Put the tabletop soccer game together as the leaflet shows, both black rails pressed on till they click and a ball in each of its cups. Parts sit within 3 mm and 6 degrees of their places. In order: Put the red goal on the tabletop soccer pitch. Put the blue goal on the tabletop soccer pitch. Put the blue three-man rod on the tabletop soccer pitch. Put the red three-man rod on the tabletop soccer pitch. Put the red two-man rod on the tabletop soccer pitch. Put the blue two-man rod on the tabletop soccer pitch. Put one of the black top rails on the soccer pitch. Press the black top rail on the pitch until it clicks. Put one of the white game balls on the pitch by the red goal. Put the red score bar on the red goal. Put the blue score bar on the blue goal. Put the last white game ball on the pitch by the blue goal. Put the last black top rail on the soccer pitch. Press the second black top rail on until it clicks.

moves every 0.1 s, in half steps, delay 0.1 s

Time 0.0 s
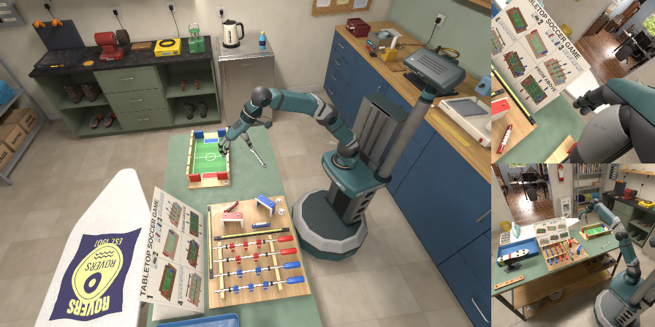C548 R482674434500600500406500465096t515488623i521606624m504606625e580666475

hold
R500496500
R500488500e500488500
R500478500e501474502
R500466500e503462501
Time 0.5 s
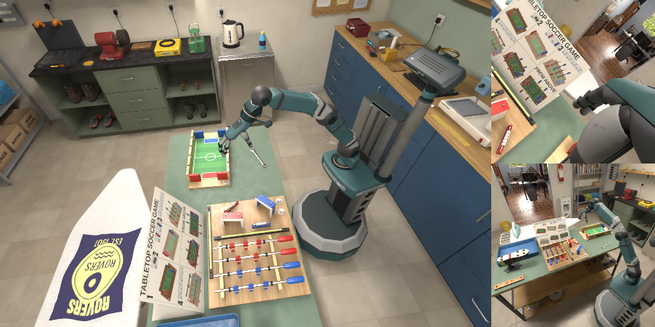C548 R482672434500600500406500465096t515488623i521606624m504606625e580664475

R500456500e497460499
R498446501e491462497
R500446500e491462497
R500452500e496460498
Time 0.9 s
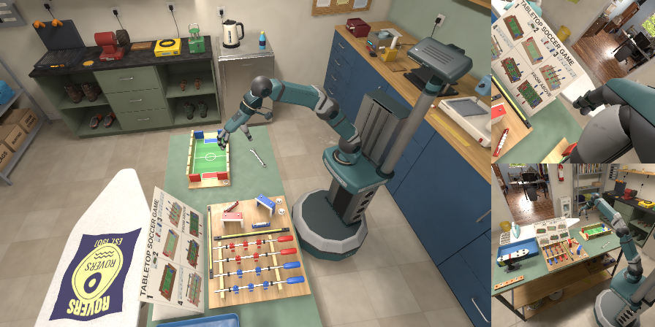C548 R482661434500600500406500465096t515488623i521606624m504606625e579656475

R500456500e500458500
R500456500e500458500
R500458500e501456502
R500456500e500456500
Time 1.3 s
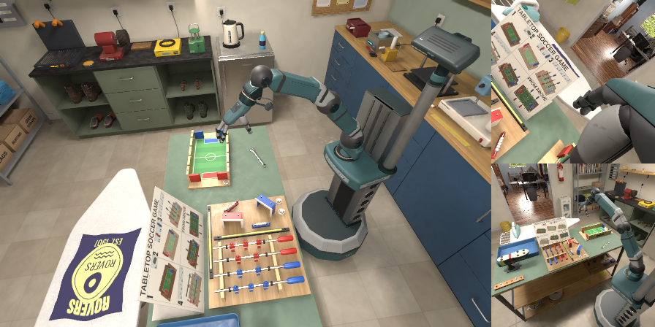C548 R482653434500600500406500465096t515488623i521606624m504606625e578647475

R501454502e500456500
R500456500e500456500
R500458500e500456500
R500456500e500458500
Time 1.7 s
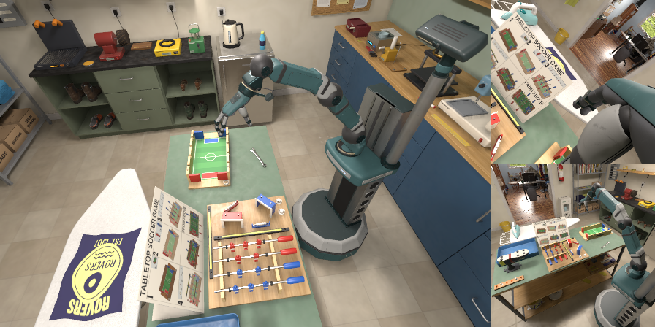C548 R482642434500600500406500465096t515488623i521606624m504606625e578638475

R500456500e500458500
R498458501e500456500
R500458500e501454502
R500456500e503454501
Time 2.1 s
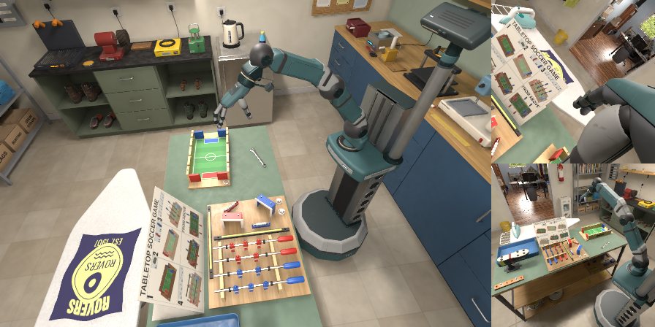C548 R482635434500600500406500465096t515488623i521606624m504606625e578629475

R500454500e500456500
R500456500e500454500
R500462500e507450503
R500470500e513446505
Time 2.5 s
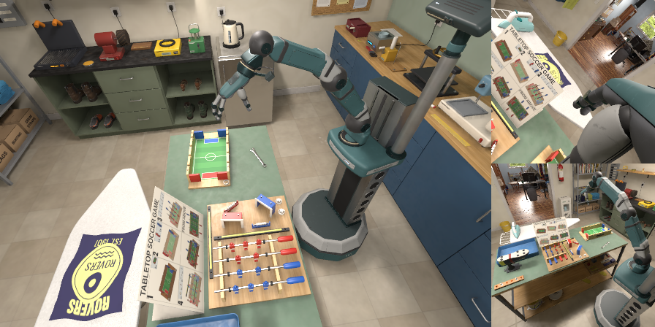C548 R482625434500600500406500465096t515488623i521606624m504606625e579620475

R501482502e509464503
hold
hold
hold
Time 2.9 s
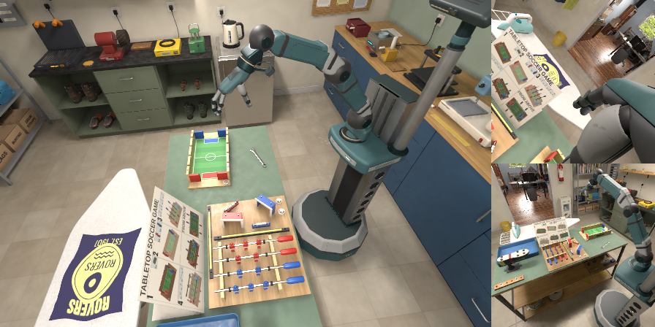C548 R482624434500600500406500465096t515488623i521606624m504606625e580615475

R500498500
hold
B500500501
B500500506
B500500515
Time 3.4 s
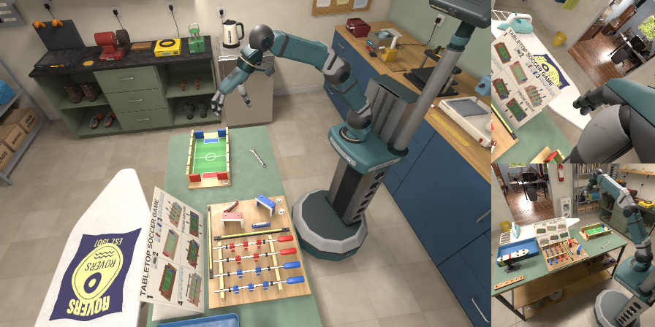C548 R482624433500600500407500465096t515488623i521606624m504606625e580615475

B500500526
R501498497 B500500535
B500500543
R502500499 B500500551
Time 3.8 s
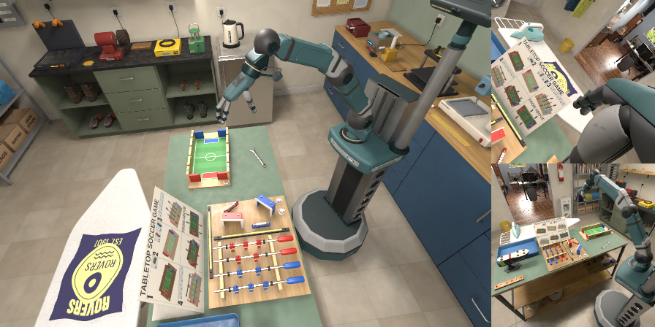C548 R489623419500600500410500456096t515488623i521606624m504606625e582616469

B500500559
B500500566
R502498499 B500500571
B500500577
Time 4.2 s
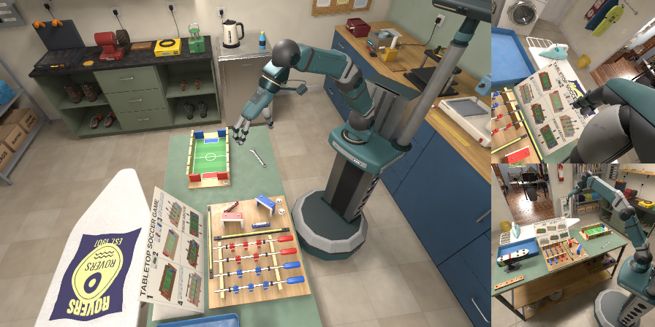C548 R509624389500600500421500438096t515488623i521606624m504606625e589615459

B500500581
B500500584
R502500499 B500500586
B500500587
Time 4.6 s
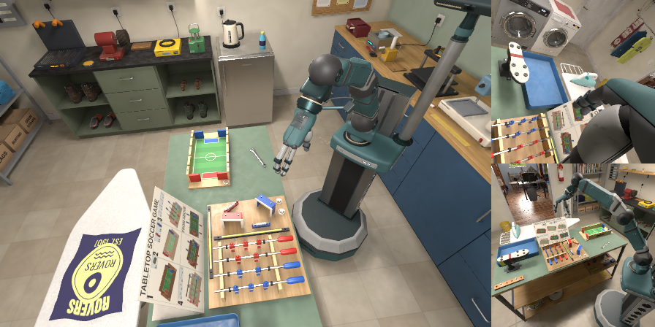C548 R539624361501600500438500421096t515488623i521606624m504606625e599615448

B500500588
B500500586
B500500585
B500500581
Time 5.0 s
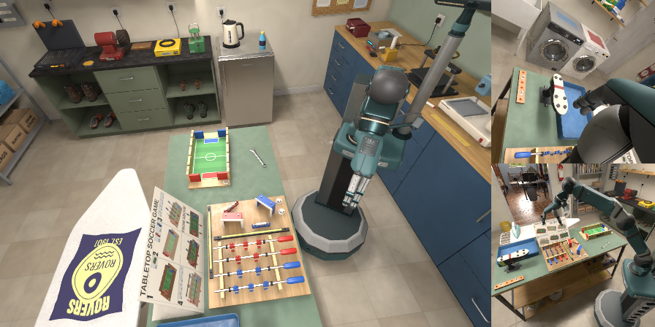C548 R571624342501600500457500410096t515488623i521606624m504606625e613615440

B500500577
B500500571
R498500501 B500500565
B500500559
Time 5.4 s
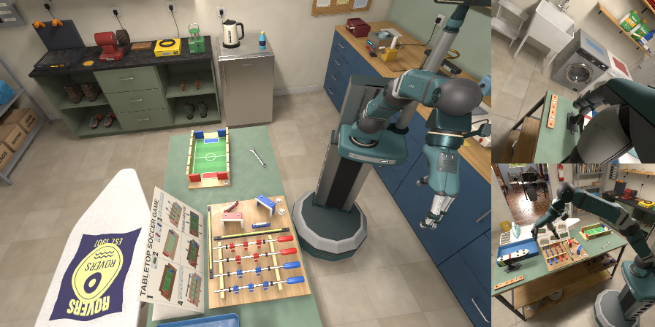C548 R605624331501600500476500403096t515488623i521606624m504606625e625615435

B500500552
B500500544
R497500499 B500500534
B500500525
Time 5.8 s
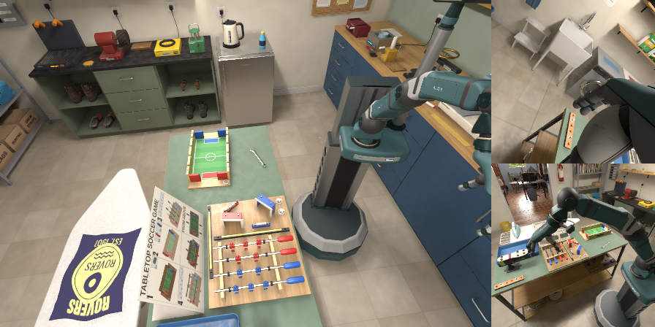C548 R626624328500600500489500401096t515488623i521606624m504606625e634615434

B500500516
R498498501
B506500501
B518500499
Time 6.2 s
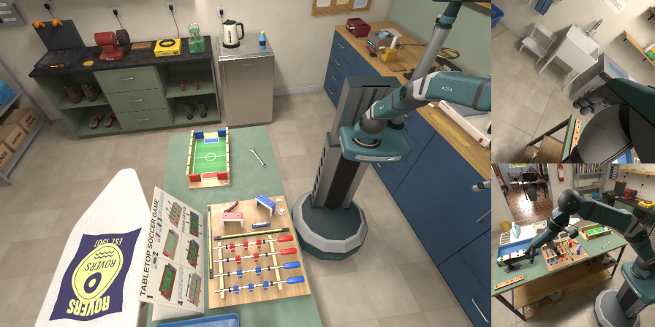C548 R631623328500600500492500400096t515488623i521606624m504606625e635615433

B531500500
R500506490 B543500500
B553500499
B561500499
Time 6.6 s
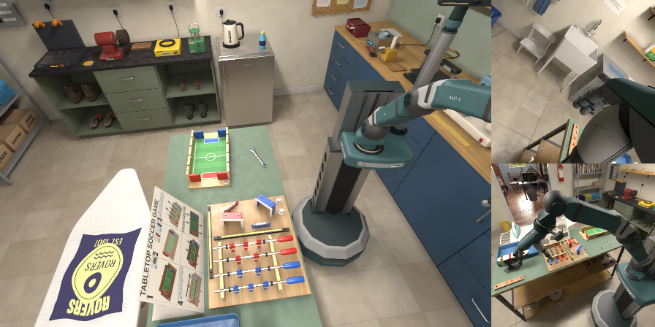C548 R630623311500600500492500400096t515488623i521606624m504606625e634615417

B566500500
B568500500
B568500500
B565500500
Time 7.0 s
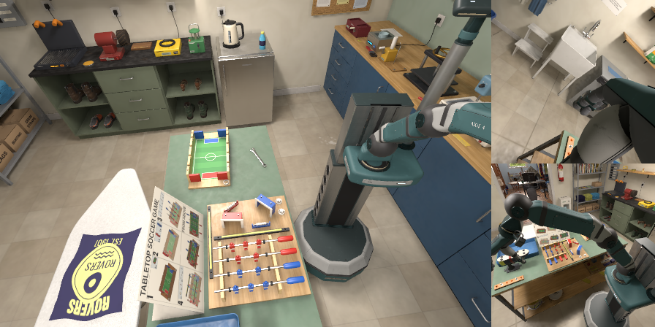C548 R627624284500600500492500400096t515488623i521606624m504606625e631615390

B559500500
B551500500
B540500500
B528500500
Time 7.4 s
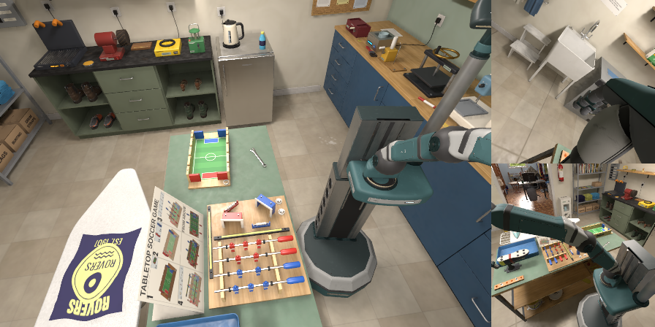C548 R625624262500600500492500400096t515488623i521606624m504606625e630616368

B515500500
B505500506
B500500520
R502498503 B499500539
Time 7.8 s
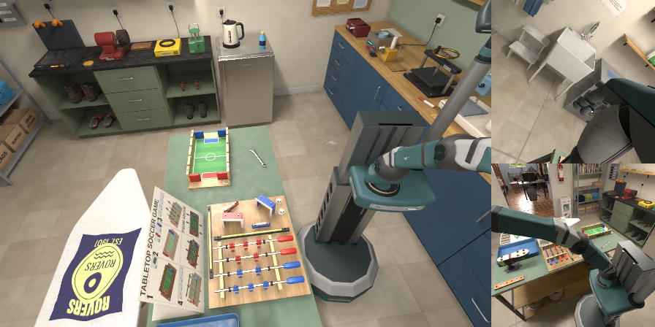C548 R628623258501600500494500400096t515488623i521606624m504606625e631616364

B499500554
R503500498 B500500558
B500500552
B500500537
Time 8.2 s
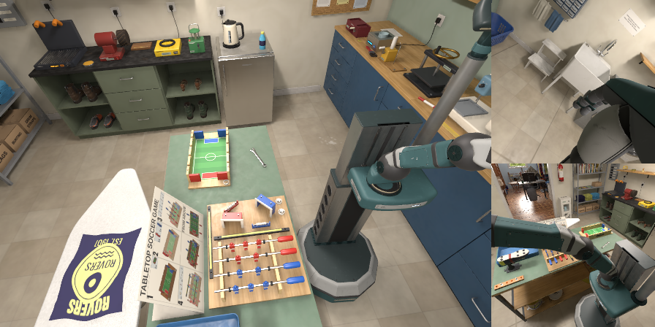C548 R657623260500600500510500401096t515488623i521606624m504606625e641616364

R497502499 B500500517
R496500501 B500500500
B500500489
B501500482
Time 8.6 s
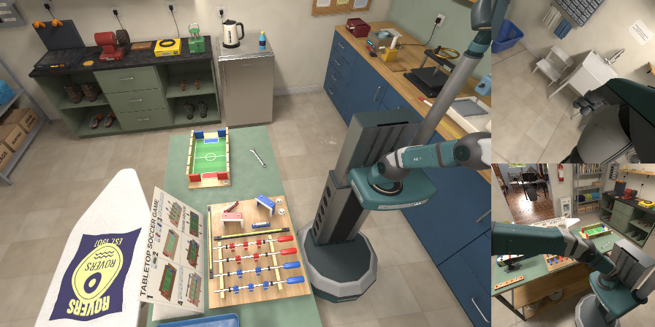C548 R657623260500600500510500401096t515488623i521606624m504606625e642616365

B502500475
R499502498 B502500468
B503500461
B503500455
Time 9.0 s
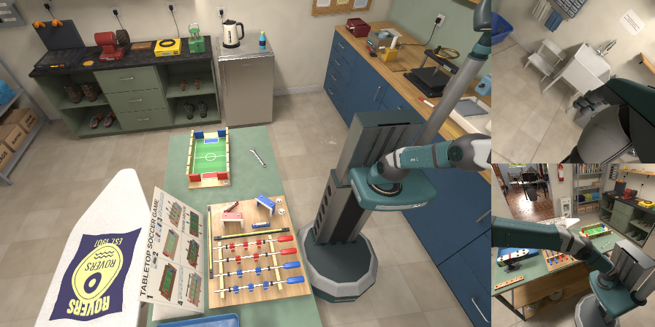C548 R643624258500600500502500400096t515488623i521606624m504606625e636616364

R498498501 B504500449
B504500443
B504500437
R497500499 B504500432
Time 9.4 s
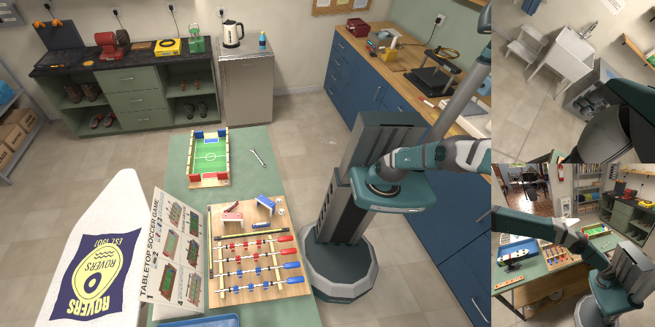C548 R616624257500600500487500401096t515488623i521606624m504606625e626615363

B505500427
B506500423
B506500420
B506500417
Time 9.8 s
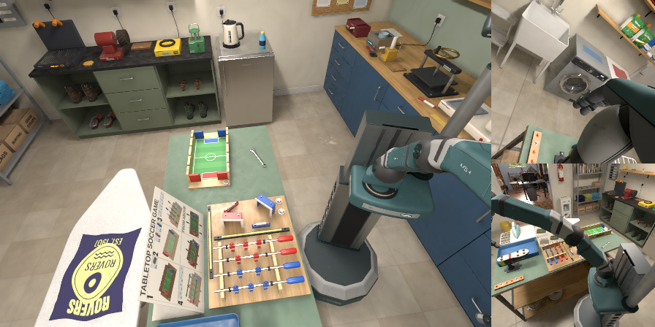C548 R579624263500600500466500406096t515488623i521606624m504606625e612616364

R498500501 B506499414
B506499412
B506499410
B506499410
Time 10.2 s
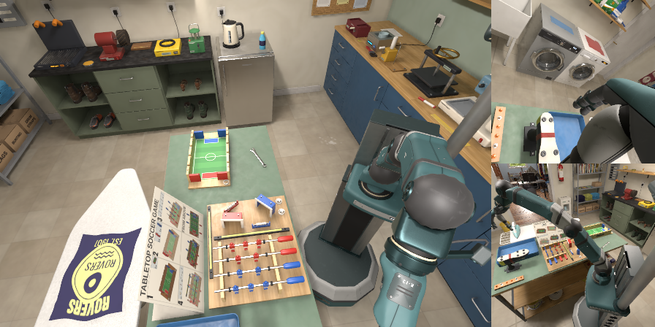C548 R540624279500600500444500417096t515488623i521606624m504606625e596616369

B506499410
B506499410
B506499411
B506499412
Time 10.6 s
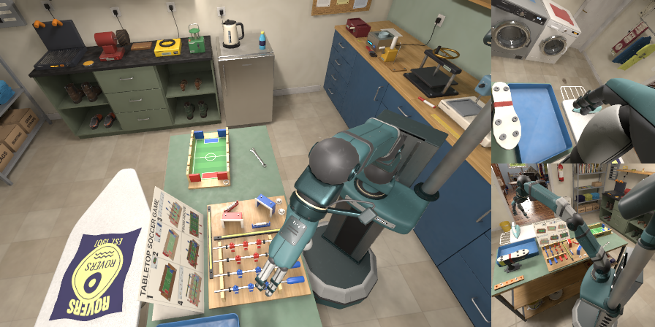C548 R505624306500600500424500435096t515488623i521606624m504606625e582616378

B506499415
B506499418
B505499422
B505499426
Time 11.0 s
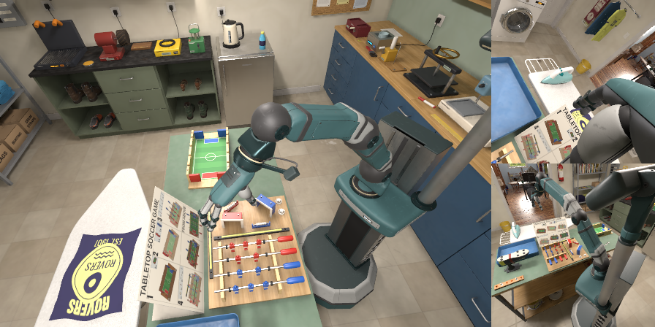C548 R479624337500600500411500454096t515488623i521606624m504606625e572616389

B505499430
B505499435
R500500500 B504500440
B503500446
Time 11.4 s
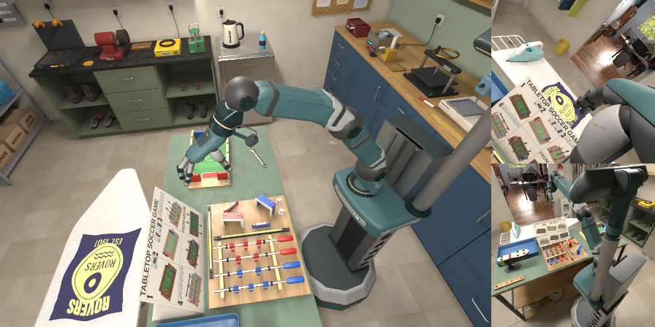C548 R465624366500600500404500472096t515488623i521606624m504606625e565616400

R502498499 B503500451
B503500457
B502500465
B502500472
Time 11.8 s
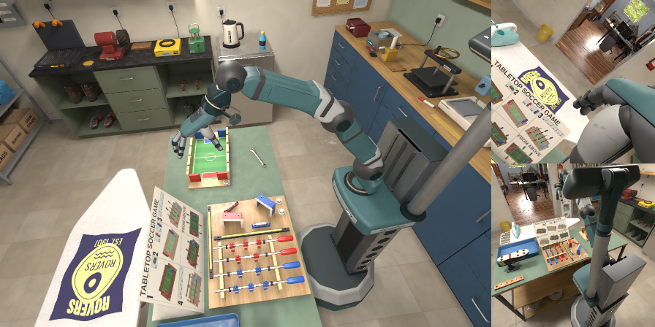C548 R458624386500600500401500484096t515488623i521606624m504606625e562616408

B501500479
R502500499 B501500486
R501502497 B500500493
hold
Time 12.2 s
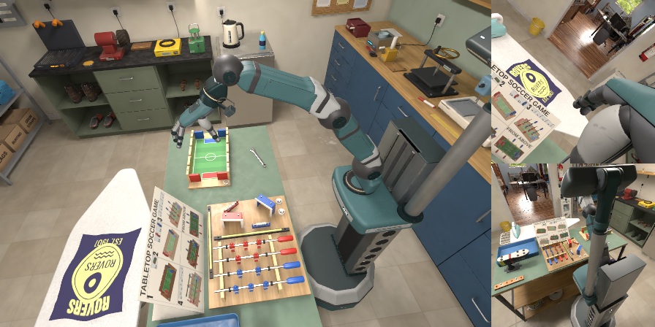C548 R457624393500600500401500488096t515488623i521606624m504606625e562615410

hold
hold
R502520499510486493500
R505540497521470488500
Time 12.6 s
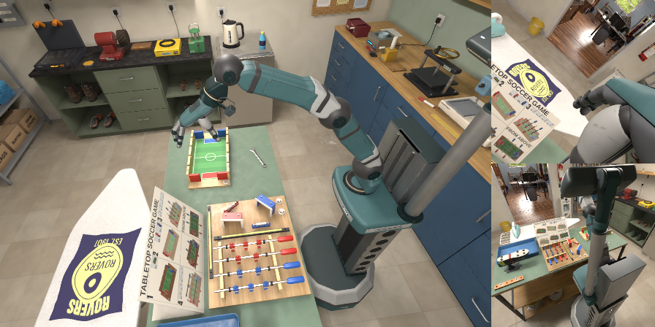C548 R457625393501600502401502485096t515488623i521606624m504606625e561616410

R507560495529458482500
R511566498531450479500
R512572497532446476500
R512572497530444477500
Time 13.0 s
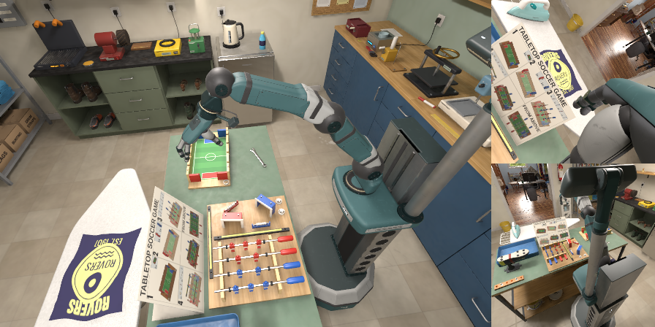C548 R459638394510596525413521456096t515488623i521606624m504606625e556620408

R512572497527442476500
R513570498525442476500
R513572498521442478500
R513574498520440476500
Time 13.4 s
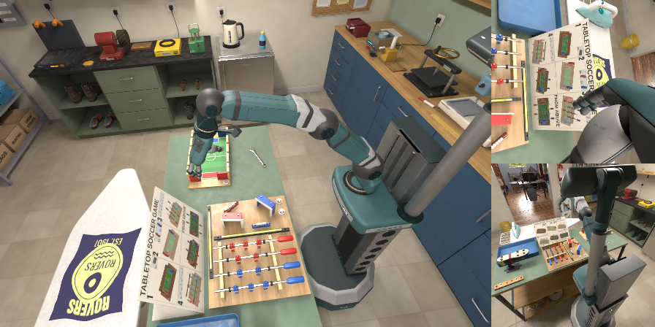C548 R462652394510588546442543431096t515488623i521606624m504606625e553623406

R516570499517440476500
R516570499515440475500
R516572501512440475500
R516572501509438474500
